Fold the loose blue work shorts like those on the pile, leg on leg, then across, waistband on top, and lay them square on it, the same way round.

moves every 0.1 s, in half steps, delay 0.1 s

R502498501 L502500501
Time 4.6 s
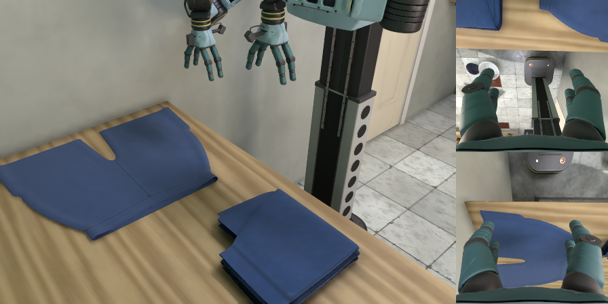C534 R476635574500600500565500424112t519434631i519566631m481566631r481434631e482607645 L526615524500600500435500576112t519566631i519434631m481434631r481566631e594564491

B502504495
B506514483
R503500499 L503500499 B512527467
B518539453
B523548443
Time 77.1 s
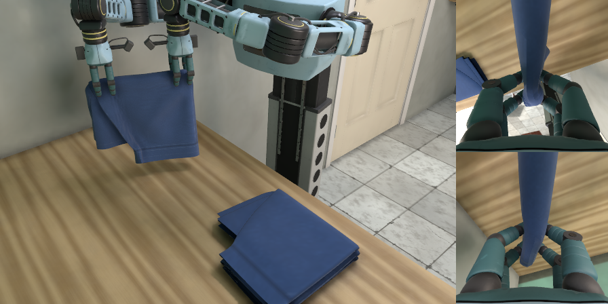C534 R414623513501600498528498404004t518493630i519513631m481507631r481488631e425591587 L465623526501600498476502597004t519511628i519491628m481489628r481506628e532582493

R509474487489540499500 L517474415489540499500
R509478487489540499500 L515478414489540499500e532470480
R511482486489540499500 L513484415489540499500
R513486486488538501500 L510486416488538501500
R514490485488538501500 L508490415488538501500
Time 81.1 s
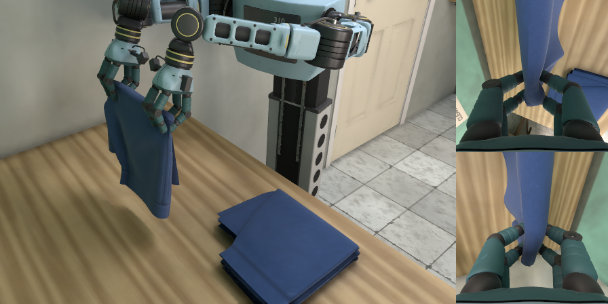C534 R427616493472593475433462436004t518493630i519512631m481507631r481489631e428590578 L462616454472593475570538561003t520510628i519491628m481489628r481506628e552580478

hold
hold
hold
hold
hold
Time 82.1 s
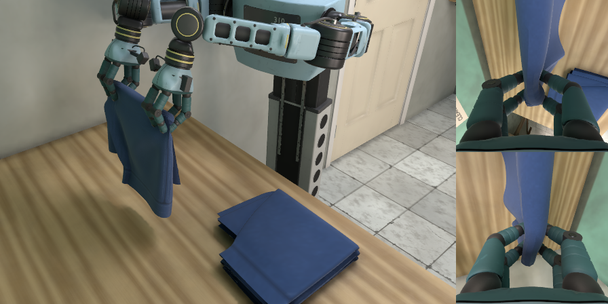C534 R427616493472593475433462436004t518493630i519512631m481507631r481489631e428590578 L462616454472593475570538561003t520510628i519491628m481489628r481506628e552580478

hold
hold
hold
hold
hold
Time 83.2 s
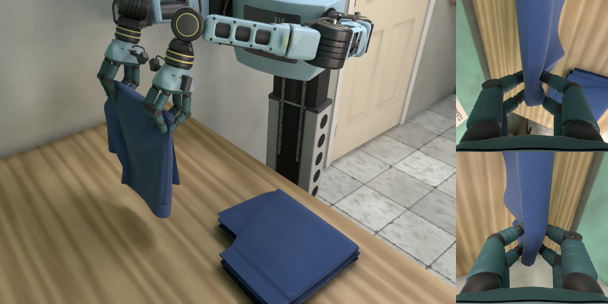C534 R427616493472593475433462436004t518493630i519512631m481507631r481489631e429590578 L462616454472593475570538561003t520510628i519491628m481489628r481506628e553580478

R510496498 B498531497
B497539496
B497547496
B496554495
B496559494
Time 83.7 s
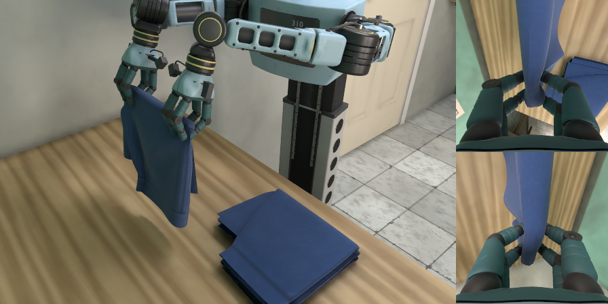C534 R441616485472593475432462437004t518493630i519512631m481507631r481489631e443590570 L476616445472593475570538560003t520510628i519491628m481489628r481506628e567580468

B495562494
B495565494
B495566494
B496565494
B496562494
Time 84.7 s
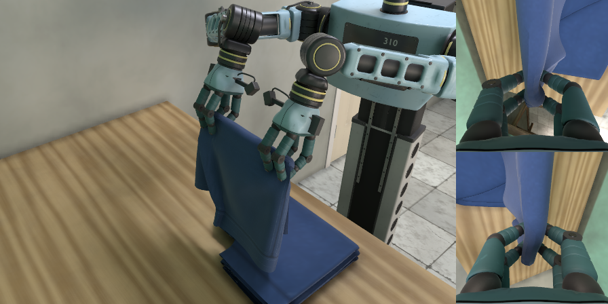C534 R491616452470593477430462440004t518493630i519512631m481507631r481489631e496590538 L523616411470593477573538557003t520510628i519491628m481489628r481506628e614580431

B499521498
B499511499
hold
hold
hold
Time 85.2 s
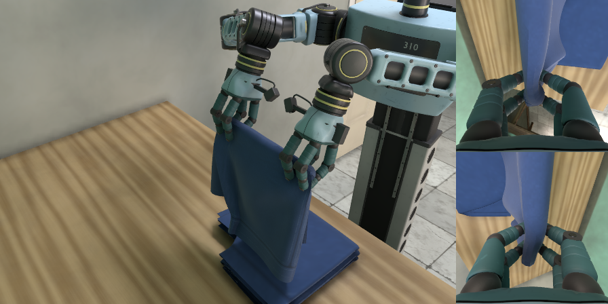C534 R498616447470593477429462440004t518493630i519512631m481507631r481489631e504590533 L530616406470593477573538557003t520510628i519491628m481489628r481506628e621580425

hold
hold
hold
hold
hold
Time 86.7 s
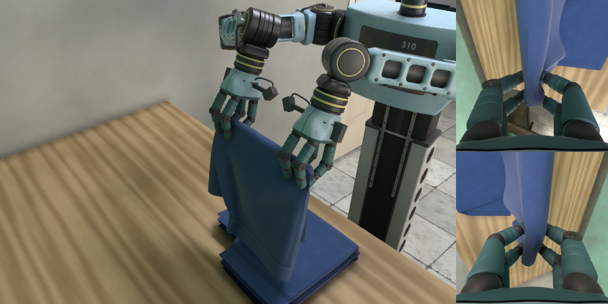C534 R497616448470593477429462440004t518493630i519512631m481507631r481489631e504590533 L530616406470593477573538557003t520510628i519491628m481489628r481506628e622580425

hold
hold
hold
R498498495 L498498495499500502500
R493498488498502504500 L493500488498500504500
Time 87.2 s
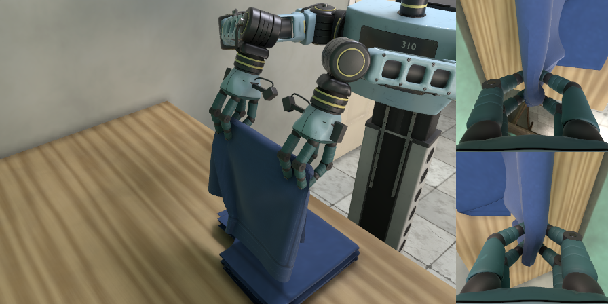C534 R497616448470593477429462440004t518493630i519512631m481507631r481489631e504590533 L530616406470593477573538557003t520510628i519491628m481489628r481506628e622580425

R487498480496502505500 L487500480496500505500
R483500476 L485502477t499475485
R481502475495500506500 L482502473496500505500
R482502473495500506500 L480502472495502506500
R482504473495500506500 L480504472494502508500
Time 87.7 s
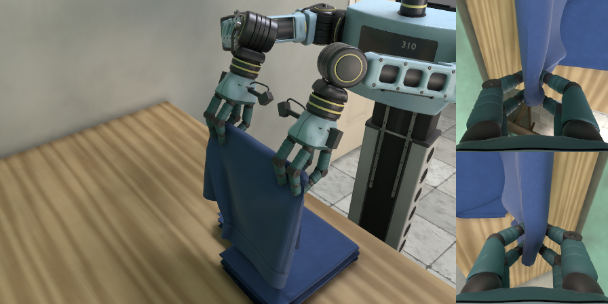C534 R494617443468591475430459441004t518493630i519513631m481507631r481489631e505590530 L526617402468591475572540556003t520510628i519491628m481489628r481506628e619581426

R481504475495500506500 L482504473494500508500
R481506475494500508500 L483506476494500508500
R480508477492500507500 L482510478495500506500
R481514480492502507500 L482514478495500506500
R483520480492502507500 L483520480494500508500
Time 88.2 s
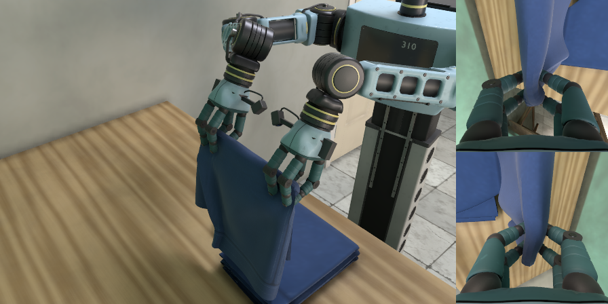C534 R490618438464589472432454443004t518493630i519513631m481507631r481489631e506591527 L522618396464589472570546555003t520510628i519491628m481489628r481506628e616582428

R485524481494500508500 L484524483492500507500
R486528484495500506500 L487528485494500508500
R490528488495500506500 L492530489495500506500
R494528495 L496530494r500466472
R496528498 L498528499496502503500
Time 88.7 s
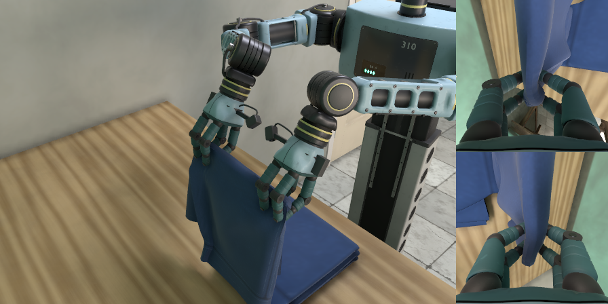C534 R486624434460586469434449444004t518493630i519513631m481507631r481489631e507593526 L518624392460586469568551553003t520510628i519491628m481489628r481505628e615585429

R500528500496500503500 L500528500496502503500
R500528500 L502528501
R502528501 L502528501
R502528501 L504526502499500502500
R502524501 L504526502
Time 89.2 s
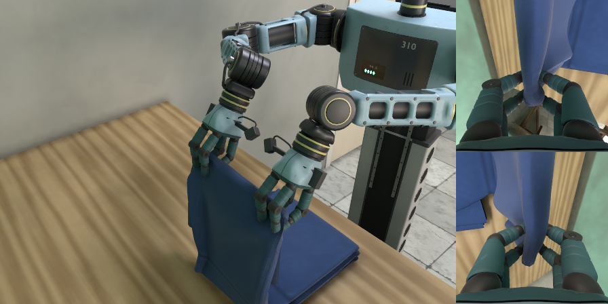C534 R485630434459585468435448445004t518493630i519513631m481507631r481489631e506596527 L518630392459585468567552552003t520510628i519491628m481489628r481505628e615588428

R501522503 L504524502
R503518504e500504500 L504520502
R503512504
L504504502
hold
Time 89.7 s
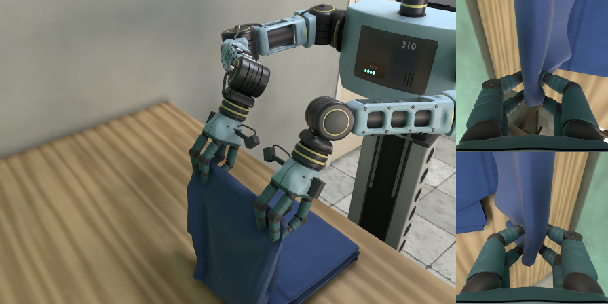C534 R485634433459585468435448445004t518493630i519513631m481507631r481489631e506598527 L518634392458585468567553552003t520510628i519491628m481489628r481505628e616590427

hold
hold
hold
hold
hold
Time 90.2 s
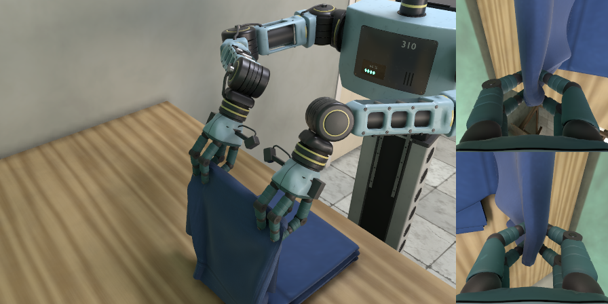C534 R485634433459585468435448445004t518493630i519513631m481507631r481489631e506598528 L518634392458585468567553552003t520510628i519491628m481489628r481505628e616590427

hold
hold
hold
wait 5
R506500505497502501500 L508500506
R512502508 L512504508
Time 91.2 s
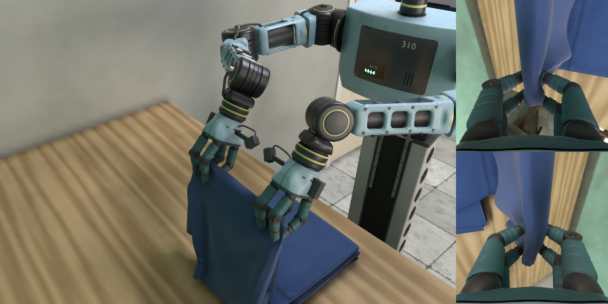C534 R485634434459585468435448445004t518493630i519513631m481507631r481489631e506598528 L518634392458585468567553552003t520510628i519491628m481489628r481505628e616590427

R516506512 L516506512499500502500
R519506516499500502500 L519508516
R521508517 L523508518
R524510519499500502500 L524510519497500501500
R525512521497500501500 L528512520
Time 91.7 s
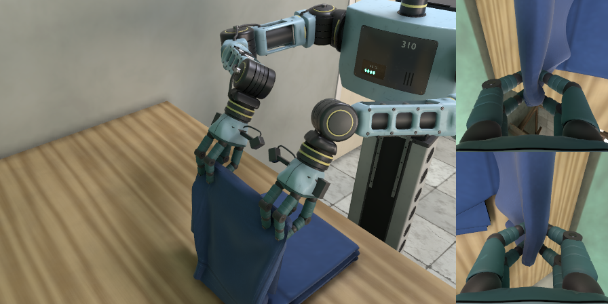C534 R488636436458585467435447445004t518493630i519513631m481507631r481489631e505599530 L520636394458584467567554552003t520510628i519491628m481489628r481505628e619591425

R529512523496500503500 L529512523497500501500
R531514524 L531514524498500504500
R531514524498500504500 L532516525498500504500
R532516525498500504500 L534518526498502504500
R533518527496502503500 L534518526498502504500
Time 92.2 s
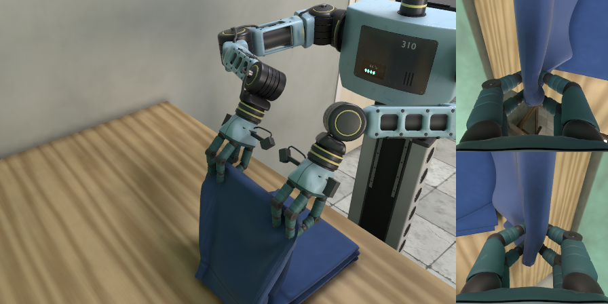C534 R494639440456583466437444446004t518493630i519513631m481507631r481489631e503601533 L526639398456583466565556551003t520510628i519491628m481489628r481505628e626591421

R533518527496502503500 L534518526496500503500
R532518527496500503500 L533518527496500503500
R530518526496500503500e495506515 L532518527496500503500
R529520523496500503500 L531518524498500504500
R529518523 L528518520498500504500
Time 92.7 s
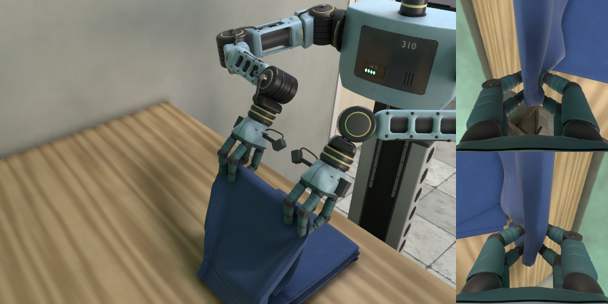C534 R500643445454581464438442447004t518493630i519513631m481507631r481489631e502604537 L532643403454581464564558550003t520510628i519491628m481489628r481505628e633592418

R527518522498500504500 L526516519
R522514519 L523516518
R519512516 L521514517499500502500
R514508511
hold
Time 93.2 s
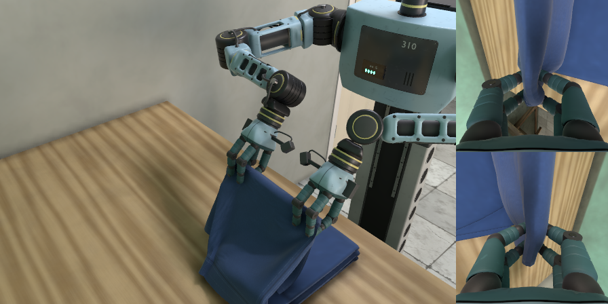C534 R504646448453580463439440448004t518493630i519513631m481508631r481489630e502605539 L536646406453580463563560549003t520510628i519491628m481489628r481505628e638594417

hold
hold
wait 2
R508504506497502501500 L510504507497500501500
R514510511 L514510511
R521518517496500503500 L523518518
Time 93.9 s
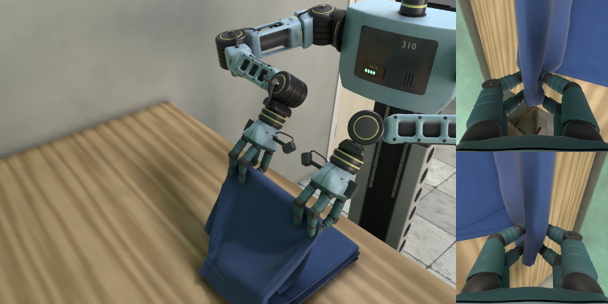C534 R505647449453580463439440448004t518493630i519513631m481508631r481489630e502605540 L537647407452580463563560549003t520510628i519491628m481489628r481505628e639594416

R523522520 L525522521498500504500
R529526523496500503500 L529526523
R530530526496500503500 L531530524496500503500
R533534527496502503500 L534534526496500503500
R535536528497500505500 L535536528496502505500
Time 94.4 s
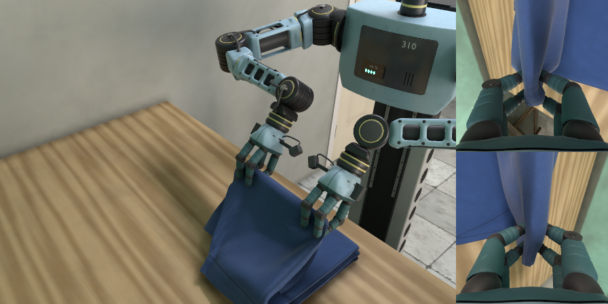C534 R509652452451578462440438449004t518493630i519513631m481508631r481489630e501608542 L542652410451578462562562548003t520510628i519491628m481489628r481505628e643596416

R535538528497500505500e503516504 L535538528
R535540528496500505500e503516504 L535540528496500505500
R535540528496500505500 L535542528496500505500
R533540527496500505500 L533540527496500505500
R532538527496502505500 L532538527496500505500
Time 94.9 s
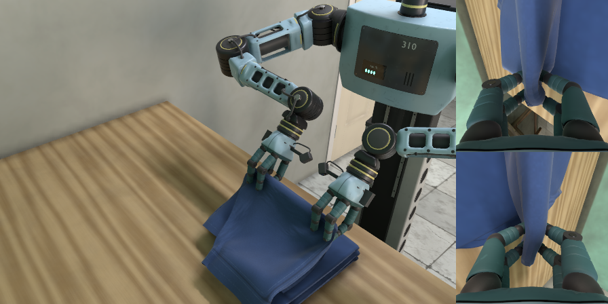C534 R516660457449576460442435450004t518493630i519513631m481508632r481489630e502612543 L548660416449576460560565546003t520510628i519491628m481489628r481505628e647600415

R531536524496502505500 L531536524497500505500
R527534522 L527534522497500505500
R524530519496500503500 L524530519497500505500
R521526517496500503500 L523528516496500503500
R517522515496500503500 L517522515496500503500
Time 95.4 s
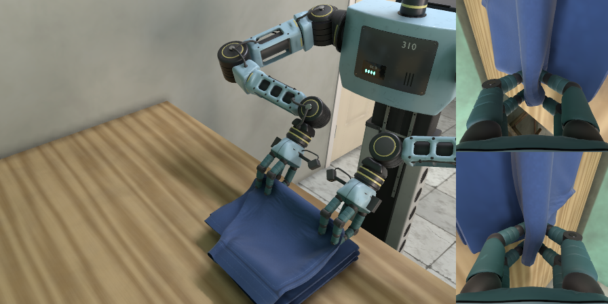C534 R521667462446573458444432452004t518493630i519513631m481508632r481489630e503616543 L554667420446573458558568545003t520510628i519491628m481489628r481505627e651605415

R513514511 L513514511
hold
hold
hold
hold
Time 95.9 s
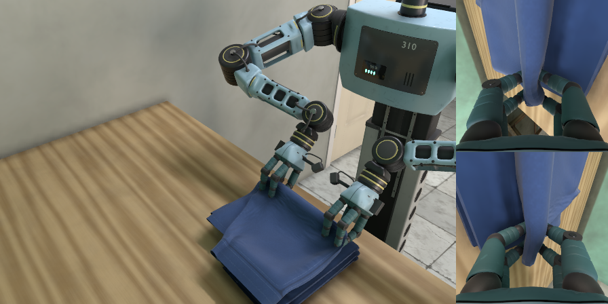C534 R523670463446572457445431453004t518493630i519513631m481508632r481489630e504618544 L556670422445572457557570544003t520510628i519491628m481489628r481505627e652607415

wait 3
R499500502499500502500
hold
hold
R502498501
hold
hold
R505502504 L505504504
R507506508 L510506507
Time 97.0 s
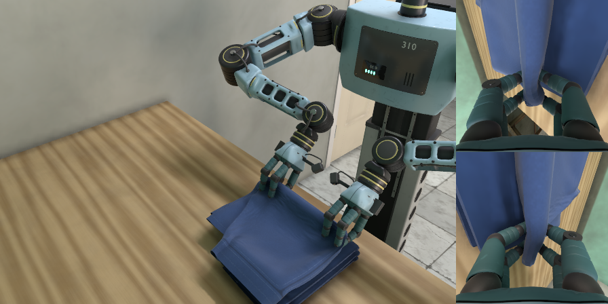C534 R523670463445572457446430453004t518493630i519513631m481508632r481489630e504619543 L556670422445572457557569544003t520510628i519491628m481489628r481505627e652607415

R512510512 L513510511
R515510514 L516512512499502502500
R519512516497502501500 L515514514
R519514516 L517514515
R519514516 L515512514
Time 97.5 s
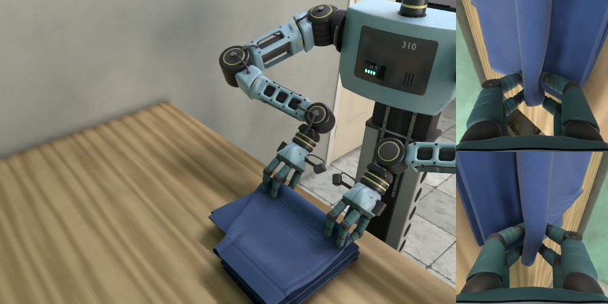C534 R525672465445572457446430453004t518493630i519513631m481508632r481489630e504620544 L558672423445572457557570544003t520510628i519491628m481489628r481505627e654608416

R517512515500502500500e503502495 L515510514
R515510514e503502495 L514510511
R514508513 L514508511
R513506511 L513508511
R511504510 L511504510
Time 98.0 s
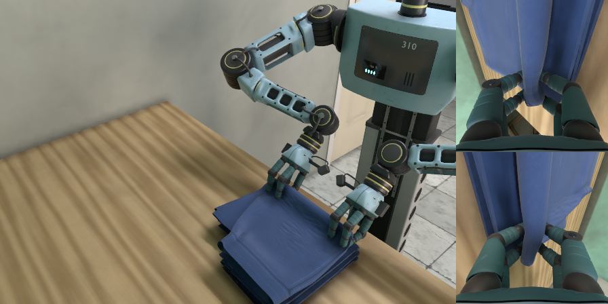C534 R528675468444571457445430454004t518493630i519513631m481508632r481489630e505621543 L561675426444571458557570544003t520510628i519491628m481489628r481505627e655610416

L508502506
hold
hold
R503500504
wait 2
R501498503t500525484i500460471m500459467r500539471 L502498501t499478488i500533476m500533477r500470477
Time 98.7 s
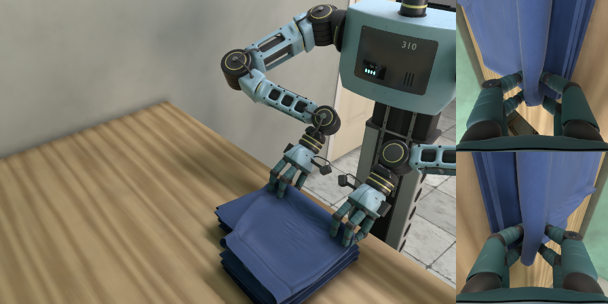C534 R530675469444571457445430454004t518493630i519513631m481508632r481489630e505622543 L562675426444571458557570543003t520510628i519491628m481489628r481505627e656610416

R501496503t500509494i500478487m500479486r500521488 L502496501t499492496i500516491m500517491r500487492
R501494503t500488501i500503499m500507498r500495499 L502494501t499510502i500493501m500494501r500511502
R501492503t500481501i500513500m500518499r500485500 L501492503t499516503i500483503m500485503r500521504
R502492501501500498500t500481502i500516501m500520500r500483501 L501492503t499517503i500481503m500483503r500523504
R502492501t500486501i500514501m500518501r500484501 L499492502501502498500t499513502i500485502r500517502
R500494500t500489500i500505500m500507500r500494500 L500494500t499511501i500494500m500495500r500507500
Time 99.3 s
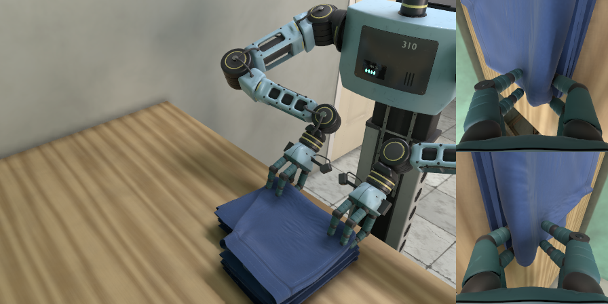C534 R530674469445572458445430454031t518477630i519524631m481524631r481476631e505622543 L562674427444571457556570543031t519523630i519476631m481476631r481522631e656610416

R500494500t500491500m500501500r500499500 L500496500t500509501i500499500m500499500r500505500
Rt500496500 L502496501i500501500m500501500
R502494501t500506499i500490498m500490498r500510498 Lt500504501r500499500
Rt500515497i500479494m500479494r500521494 L503496504501500498500t500496499i500508498m500507498r500492498
R503494504501500498500t500522493i500470488m500470488r500530488 L503496504t500490497i500514496m500514496r500485496
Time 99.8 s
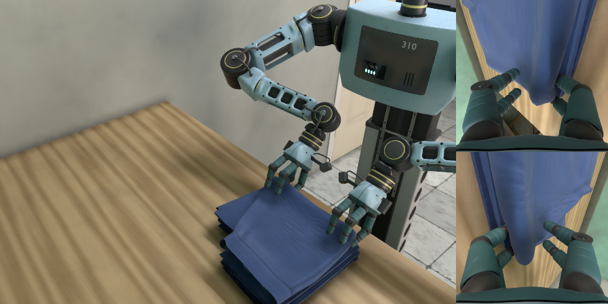C534 R530673469445572458445431454033t518474630i519523630m481524630r481477630e505621543 L562673426445572458557569544038t518528631i519473631m481474631r481527631e656609416

R506494505t500516496i500480493m500480493r500520493 L505496507t500488497i500517495m500517495r500483495
R511496510504500497500t500507500i500493499m500493499r500507499 L511496510501500498500i500510498m500510498r500489498
R516498512504500497500t500502502i500499502m500498501r500502501 L515496514502500496500t500497500i500503500m500503500r500497500
R519498516504500497500t500501501i500500501m500500501r500500501 L519498516503500495500t500499501i500498502m500498502r500501502
R521498517504500497500t500501501i500501501m500500501r500500501 L521498517503500495500t500500502i500497502m500497502r500503502
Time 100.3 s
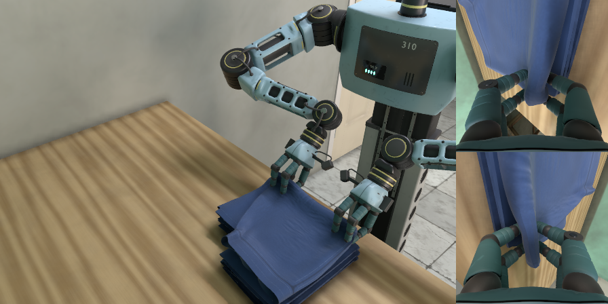C534 R531673470446574459443432453007t518487629i519510628m481511628r481489628e505621543 L563673428446573459559568544014t518517629i519487628m481487628r481512628e657608416

R522498519504500495500t500501501i500501501m500501501r500499501 L523498518504500495500t500501501i500497502m500497502r500503502
R525498521505500494500t500500501i500502501m500502501r500498501 L524498519504500495500t500500501
R525498521505500494500m500501501 L525498521505500494500
R527498522505500494500i500501501m500501501r500499501 L526498524505500494500r500501501
R529498523504500493500i500501501m500501501r500499501e502500496 L527498522506500492500
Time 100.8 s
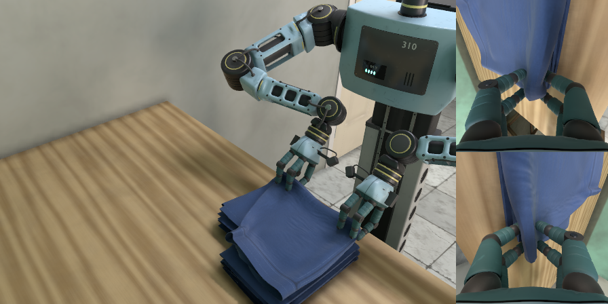C534 R536672473449577461441436451011t518486631i519513630m481514630r481487629e505622543 L568673431449577461561564546017t518517631i519484630m481484630r481515630e659608416

R529500523506500492500 L529500523506500492500i500499500
R527500522506500492500 L529500523504500491500
R525500521506500492500 L527500522504500491500
R525498521505500494500 L525498521505500494500
R523498520505500494500 L523496518505500494500r500501500
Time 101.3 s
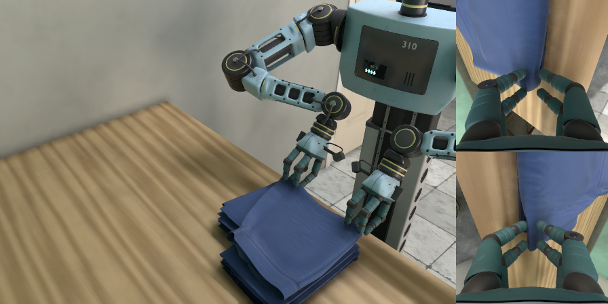C534 R541673477453581464438441448012t518486631i519514631m481515631r481486630e506623543 L573673435453581464564559548018t518517631i519483630m481484630r481516631e661607416

R523496518505500494500t500494501i500506501m500505501r500494501 L523496518505500494500t500509501i500491501m500490501r500510501
R519496516505500494500t500488501i500512501m500511501r500488501 L519496516505500494500
R518496513503500495500m500511500 L517496515r500508500
R516496512503500495500t500493500i500508500 L515496514503500495500t500503500
R513496511 L513496511503500495500
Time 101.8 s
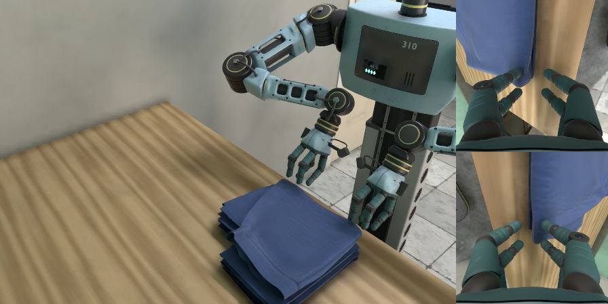C534 R545672481457584467436445446032t518475632i519524632m481524631r481476631e506624542 L577672438456583467567555550034t518526632i519475631m481475631r481525631e663606416

R509496509502500496500m500501500 L509496509r500501500
hold
hold
hold
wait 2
Le496492498
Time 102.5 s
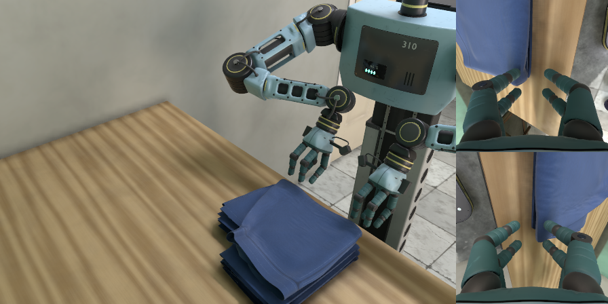C534 R547672482458585468435447446036t518474631i519526631m481526631r481474631e507624542 L579672440458585468568553551036t518526631i519475631m481474631r481526631e663606416

L499500502
hold
hold
L499498502
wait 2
R505502507 L505502507
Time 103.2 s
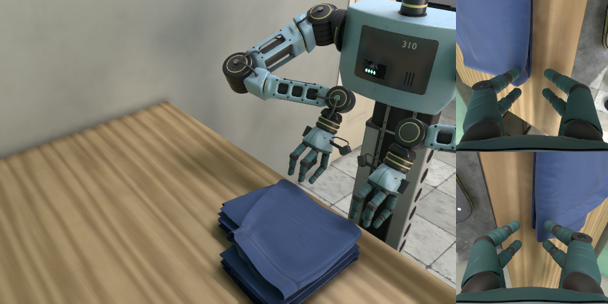C534 R547672482458585468435447446036t518474631i519526631m481526631r481474631e507624542 L578672439458585468568553551036t518526631i519475631m481474631r481526631e662605415

R510504512 L511504514501498498500
R514508518503500499500 L515508519
R514512518 L516512521
R512520517504498497500 L514520518502498496500
R509526513502498496500 L511526514
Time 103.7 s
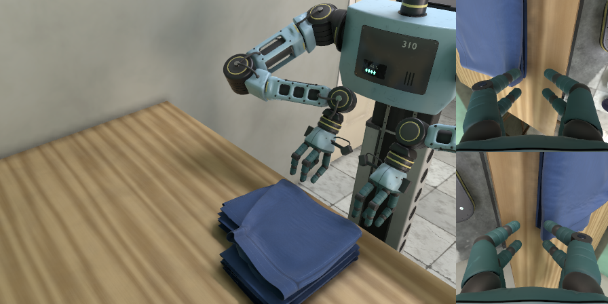C534 R548673484458585468434448445036t518474631i519526631m481526631r481474631e507625543 L581673442459585468568552552036t518526631i519474631m481474631r481526631e662606416

R505530509502498496500 L506530510504500497500
R502530505 L504530506504500497500
R499526502 L501526503
R497520501e499498502 L497520501
R495512497 L496512500
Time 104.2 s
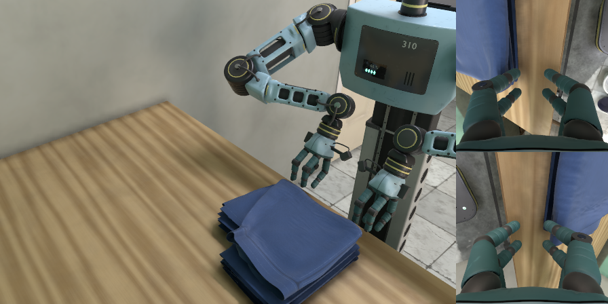C534 R549679485460586469434450444036t518474631i519526631m481526631r481474631e508627544 L581679443461587469569550553036t518526631i519474631m481474631r481526631e661609416

R493508496 L495508497
R493504496 L495504497
R493502496 L495502496
R493500496 L493498496
R493500496 L492498494
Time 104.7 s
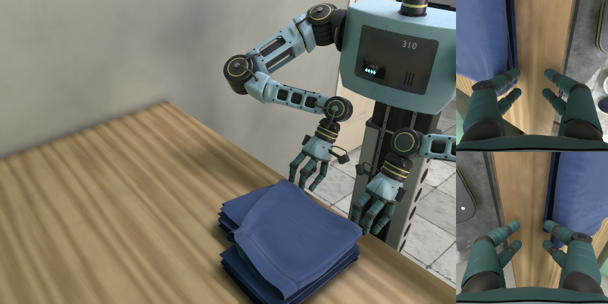C534 R548680484460586469434450444036t518474631i519526631m481526631r481474631e507627545 L580681442461587470569550553036t518526631i519474631m481474631r481526631e660609416

R494500495 L492498494
R492498494 L490498493
R490498493 L490498493
R490498493 L489498495
R490498493 L489500495
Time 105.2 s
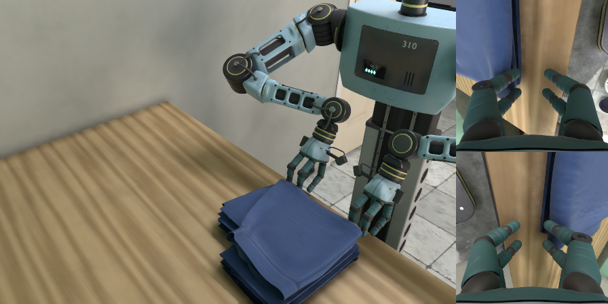C534 R546680483460586469434450444036t518474631i519526631m481526631r481474631e507626545 L578680441461587470569550553036t518526631i519474631m481474631r481526631e659609416

R490498493 L490500493
R490500493 L490500493
R490500493 L490498493
R490500493 L492498494
R490500493 L492498494
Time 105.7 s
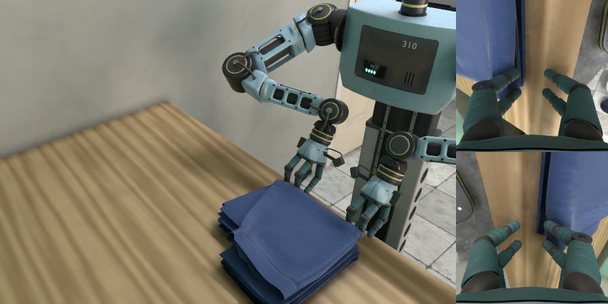C534 R544680481460586469434450444036t518474631i519526631m481525631r481474631e506625545 L576680439461587470569550553036t518526631i519475631m481474631r481526631e658609416

R491500496 L492500494
R493500496m500502501 L493500496i500499500
R495500497
Rm500503501
hold
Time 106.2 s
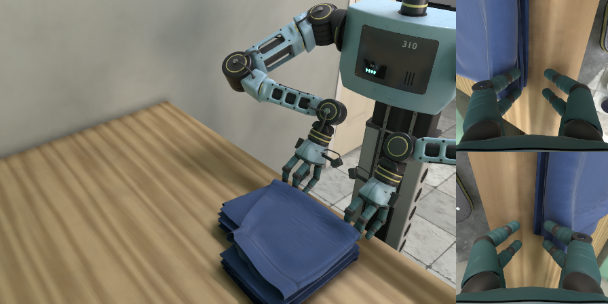C534 R542680480460586469434450444036t518474631i519526631m481526631r481474631e506625546 L575680438461587470569550553035t518526631i519475631m481474631r481526631e657609416

Rm500501500
Ri500501500
Rm500499500 Li500498500
R501500503
R505500504m500499499 L505500504
R511500510m500499499 L510498507
R516498512 L516498512
R517498515m500498500 L519498516
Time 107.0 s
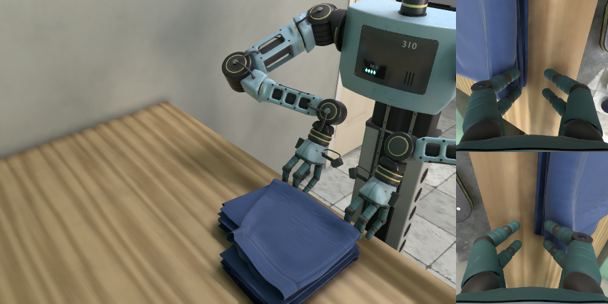C534 R543680480460586469434450444036t518474631i519526631m481527631r481474631e506625546 L575680439460587470569550553037t518526631i519474631m481474631r481526631e658609416

R519496516 L519496516i500501500
R519494516m500499500 L519494516
R517492515501500498500 L515492514
R515490514 L514490511
R514482511502500496500m500501500 L513482511501500498500
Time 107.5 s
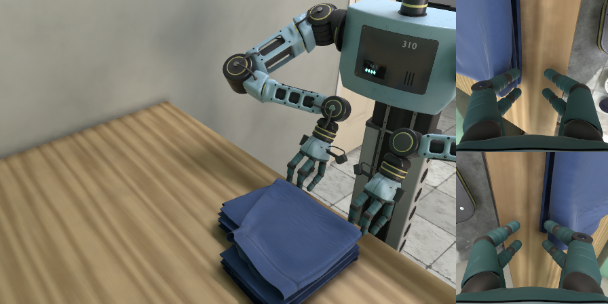C534 R546679483461587469434450444036t518474631i519526631m481525631r481474631e507626545 L579679441460587470569550553036t518526631i519474631m481474631r481526631e660609416

R511474510504500497500e495490491 L513474511502500496500
R510464507504500495500e494484490 L509464509504500493500
R506458505505500494500 L506458505506500492500
R500452500507500490500 L500452500507500490500
R493450496510500489500 L495450497508500488500
